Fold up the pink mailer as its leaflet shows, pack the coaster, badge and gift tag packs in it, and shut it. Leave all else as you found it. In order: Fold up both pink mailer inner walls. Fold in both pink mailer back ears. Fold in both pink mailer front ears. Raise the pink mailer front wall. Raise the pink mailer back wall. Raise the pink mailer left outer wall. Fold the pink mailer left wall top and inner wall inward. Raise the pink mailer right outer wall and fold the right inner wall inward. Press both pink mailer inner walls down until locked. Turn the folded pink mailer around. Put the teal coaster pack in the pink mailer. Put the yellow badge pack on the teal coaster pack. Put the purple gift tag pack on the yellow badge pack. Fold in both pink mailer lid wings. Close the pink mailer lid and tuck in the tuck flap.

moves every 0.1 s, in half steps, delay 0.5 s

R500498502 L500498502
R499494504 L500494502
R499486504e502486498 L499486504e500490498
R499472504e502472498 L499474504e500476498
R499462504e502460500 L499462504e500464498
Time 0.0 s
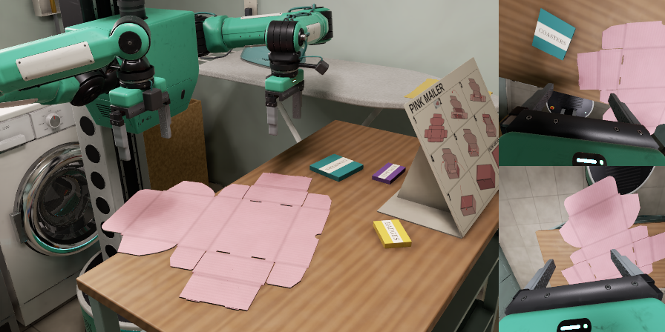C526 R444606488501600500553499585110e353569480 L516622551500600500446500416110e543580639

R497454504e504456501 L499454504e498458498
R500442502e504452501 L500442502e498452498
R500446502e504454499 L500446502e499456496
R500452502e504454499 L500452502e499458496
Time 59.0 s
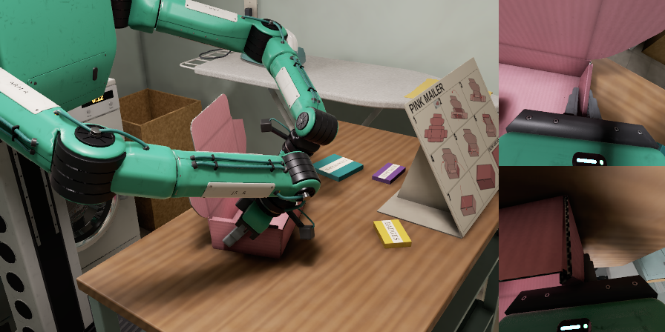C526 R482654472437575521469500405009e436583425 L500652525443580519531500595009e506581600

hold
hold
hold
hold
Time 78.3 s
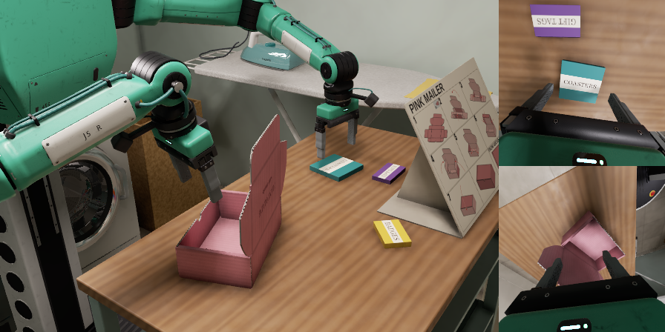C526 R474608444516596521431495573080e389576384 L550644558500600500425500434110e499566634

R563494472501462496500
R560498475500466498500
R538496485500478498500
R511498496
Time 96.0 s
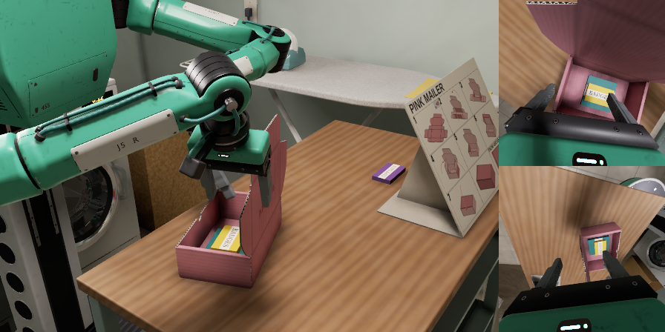C526 R491605429507595530405497530080e401572388 L489630496540591491488496401103e507581584

L566504578496472511500e478478593
L585502555498472512500
L598500531498472512500
L602502518498474512500
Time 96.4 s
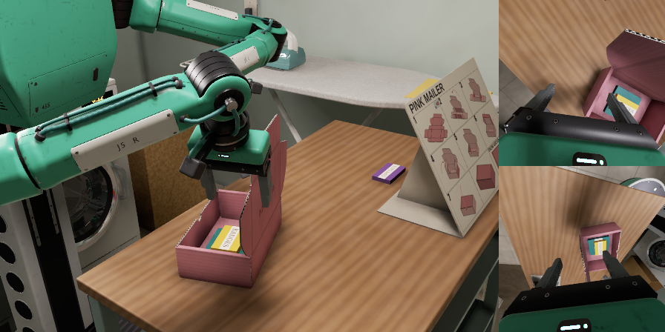C526 R491605429507595530405497530080e401572388 L494631519533594496508494401103e505580609

L605506517496476509500
L604510520496476507500
L603514524496476509500e505494493
L599516526496476509500
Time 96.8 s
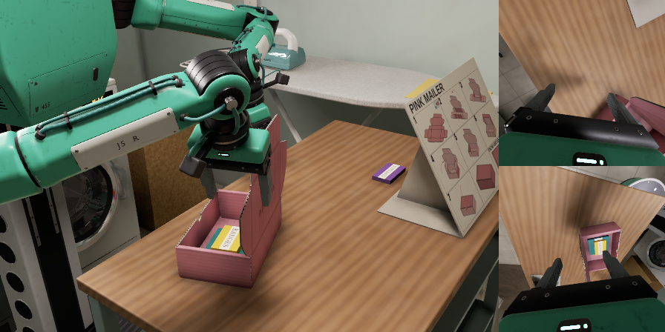C526 R491605429507595530405497530080e401572388 L511632531525597500529493404103e501576624

L600516528496476507500
L599518528498476508500
L600520528498476510500
L601520526496476509500
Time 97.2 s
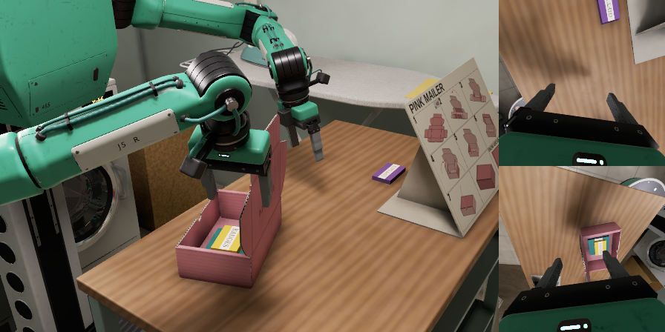C526 R491605429507595530405497530080e401572388 L533634535517599502546494411103e501574625

L600520528496476507500
L600518528496476507500
L600518528496476509500e522498417
L575514521499482506500
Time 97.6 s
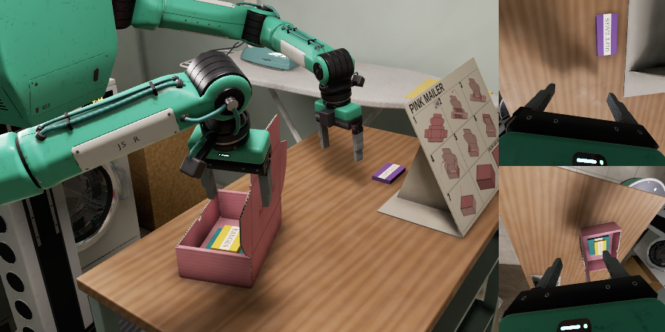C526 R491605429507595530405497530080e401572388 L555638540509600502561496421103e503575620

L535506509
L506500501500498498500
hold
hold
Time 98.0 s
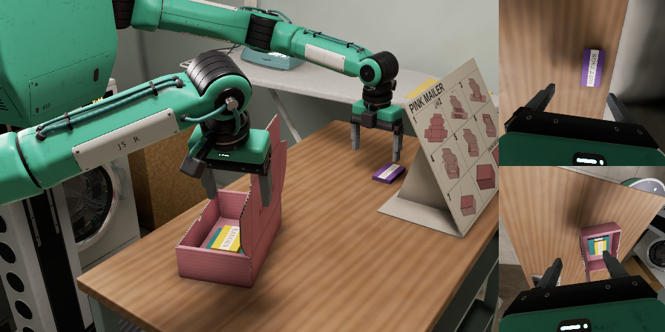C526 R491605429507595530405497530080e401572388 L577643546501600500575500433103e506576608

L499542504500500500477
L500580508
L498572508
L497538504
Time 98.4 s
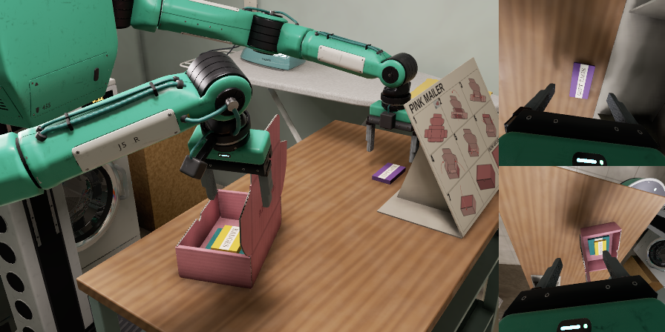C526 R491605429507595530405497530080e400572388 L582644548500600500577500437103e507576603

L498510502
hold
hold
hold
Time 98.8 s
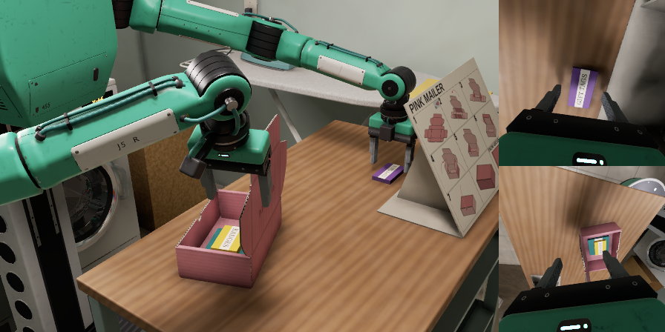C526 R491605429507595530405497530080e401572388 L582656549499600500577501437080e506581600

hold
L498498502
L496498501500500500464
hold
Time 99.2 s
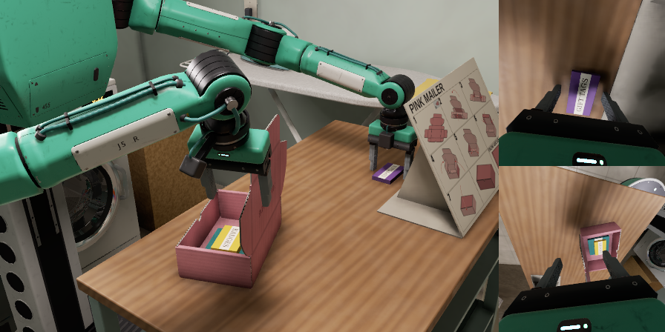C526 R491605429507595530405497530080e401572388 L583658549500600500577500437080e506582599

hold
hold
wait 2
L496472499
L494428499
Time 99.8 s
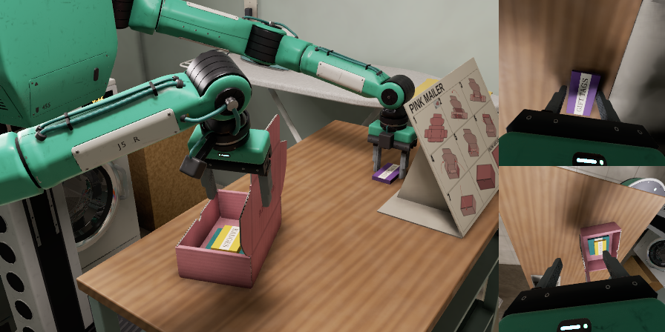C526 R491605429507595530405497530080e401572388 L582658549500600500577500437049e506582599

L475408493500506500500e505462536
L440418482500516500500
L412446472500522500500
L399468466500526502500
L393482465500526502500
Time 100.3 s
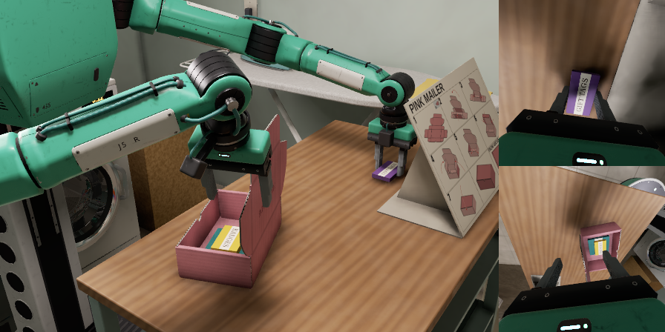C526 R491605429507595530405497530080e401572388 L582652549500600500577500437049e506579602

L391486464500526502500
L389488464500528502500e494498519
L391488464500528502500
L391488462500526502500
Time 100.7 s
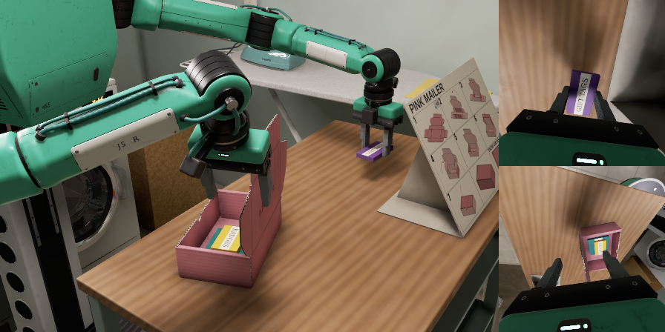C526 R491605429507595530405497530080e400572388 L566639544501600500567500426049e505575614

L389488462500526502500
L389488464500528502500
L391488464500528502500
L391490464500528502500
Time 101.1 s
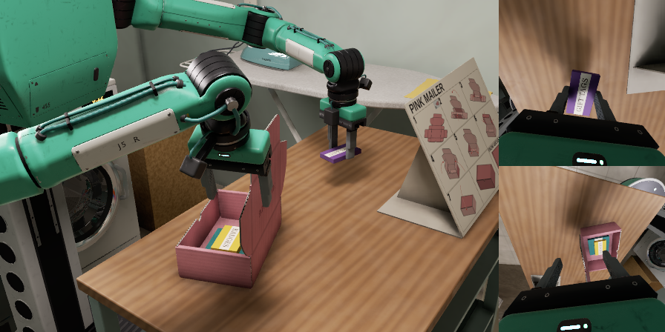C526 R491605429507595530405497530080e401572388 L544637537501600500551500414049e503575621

L391488462500526500500e508508471
L395488455500528500500e512506458
L403486442500530502500
L419488427502530502500
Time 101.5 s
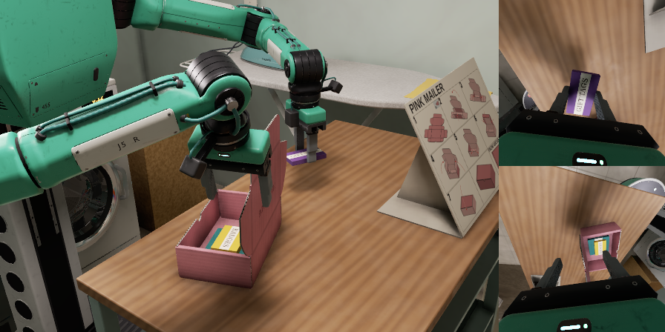C526 R491605429507595530405497530080e401572388 L521634529500600500534500406049e502577621

L438490410500528500500
L457490400500528500500
L468490394500528500500e513500384
L477492391500528500500e507494383
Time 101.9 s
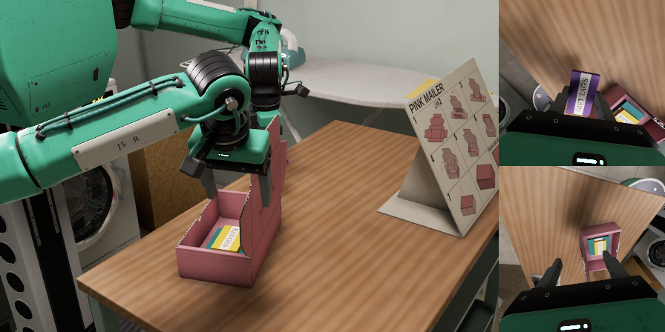C526 R491605429507595530405497530080e401572388 L499632520500600500513500401049e504579613

L479494390498528500500e499496390
L481508398498526500500
L484532407498522500500
L488562435498516500500
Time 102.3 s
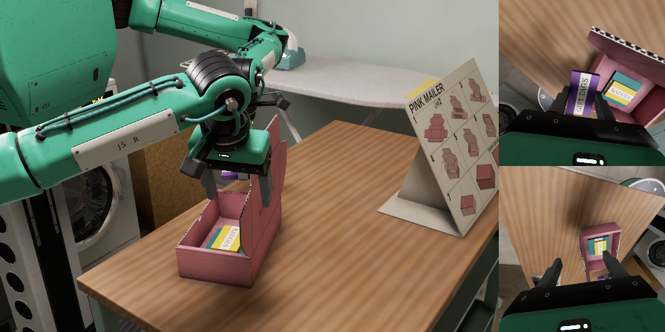C526 R491605429507595530405497530080e401572388 L489630499500600501493501400049e507581590

L492592468
L499590496
L501560504e489524502
L501528504
